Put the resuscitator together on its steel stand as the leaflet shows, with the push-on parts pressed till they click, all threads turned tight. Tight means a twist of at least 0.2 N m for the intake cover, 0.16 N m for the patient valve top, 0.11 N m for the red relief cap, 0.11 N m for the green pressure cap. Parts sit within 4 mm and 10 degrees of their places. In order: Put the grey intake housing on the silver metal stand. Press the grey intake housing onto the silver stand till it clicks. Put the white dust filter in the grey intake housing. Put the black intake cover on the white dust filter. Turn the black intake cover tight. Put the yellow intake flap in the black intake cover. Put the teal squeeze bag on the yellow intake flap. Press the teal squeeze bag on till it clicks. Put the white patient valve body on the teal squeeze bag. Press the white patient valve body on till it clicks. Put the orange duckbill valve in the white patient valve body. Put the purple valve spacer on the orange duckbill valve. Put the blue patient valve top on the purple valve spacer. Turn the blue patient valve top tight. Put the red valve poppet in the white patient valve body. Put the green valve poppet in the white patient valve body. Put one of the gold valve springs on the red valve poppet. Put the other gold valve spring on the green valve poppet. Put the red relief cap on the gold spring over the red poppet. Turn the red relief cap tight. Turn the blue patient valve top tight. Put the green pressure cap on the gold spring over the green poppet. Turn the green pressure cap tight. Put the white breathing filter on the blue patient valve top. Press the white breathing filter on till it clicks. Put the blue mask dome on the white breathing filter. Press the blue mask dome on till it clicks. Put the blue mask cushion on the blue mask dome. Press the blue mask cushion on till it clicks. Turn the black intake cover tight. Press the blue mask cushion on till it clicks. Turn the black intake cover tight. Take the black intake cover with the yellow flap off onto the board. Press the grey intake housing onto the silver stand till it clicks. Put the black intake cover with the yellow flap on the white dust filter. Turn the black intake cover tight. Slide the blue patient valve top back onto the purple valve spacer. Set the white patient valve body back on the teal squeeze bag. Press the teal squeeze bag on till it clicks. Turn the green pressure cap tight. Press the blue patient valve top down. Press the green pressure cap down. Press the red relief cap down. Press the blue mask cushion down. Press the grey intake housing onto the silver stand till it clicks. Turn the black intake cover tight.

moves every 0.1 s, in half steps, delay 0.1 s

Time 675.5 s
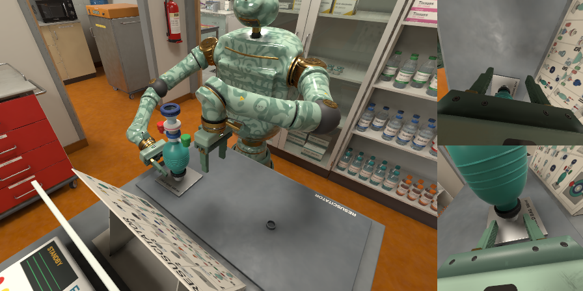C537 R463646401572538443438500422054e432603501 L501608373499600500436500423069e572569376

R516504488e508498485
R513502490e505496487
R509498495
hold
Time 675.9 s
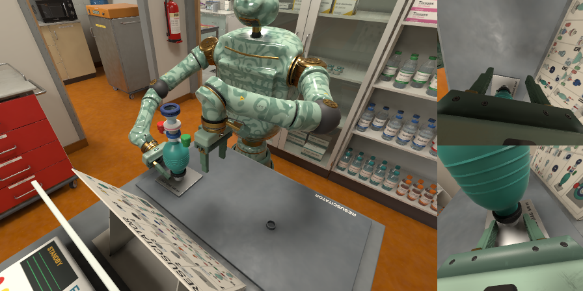C537 R466646398572538443438500422054e434603499 L501608373499600500436500423069e572569376

hold
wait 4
R503500500
R504498499499498501500
hold
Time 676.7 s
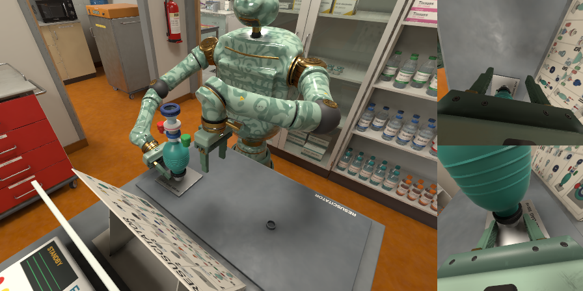C537 R466646398572538443438499421054e434603498 L501608373499600500436500423069e572569376

hold
hold
R500500500500500500497
hold
R501500501500500500497
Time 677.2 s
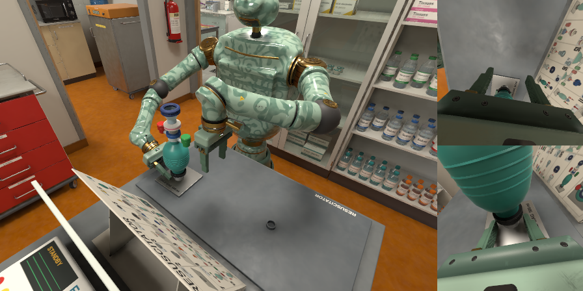C537 R466646398573538443438499421051e434603498 L501608373499600500436500423069e572569376

hold
R500498503500500500497
hold
hold
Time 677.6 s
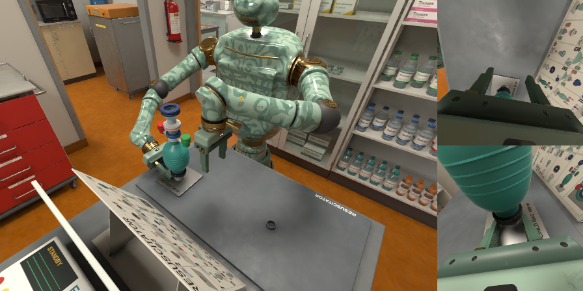C537 R466646398573538443438499421047e434603498 L501608373499600500436500423069e572569376

R500498500500500500497
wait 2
R501498501500500500490
R501498501500500500490
R501498501499500499490
